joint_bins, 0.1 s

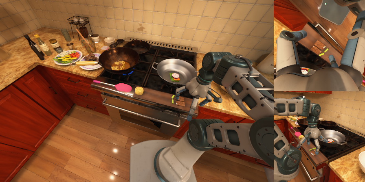R joints 55 -53 -30 133 0 76 -70, 346 -142 1029, 1 0 -100, 37 93 0, 109, tips 0 -64 158, 124 0 138, 0 64 157, -124 0 138. Torso joints 563. Base. Camera 15 161 1529, 63 -2 -78, -3 -100 0

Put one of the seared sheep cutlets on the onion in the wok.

128 127 127 130 128 127 129 173 128 128 128 128 128 128 128 128 128 128 128 128 127 128 128 128
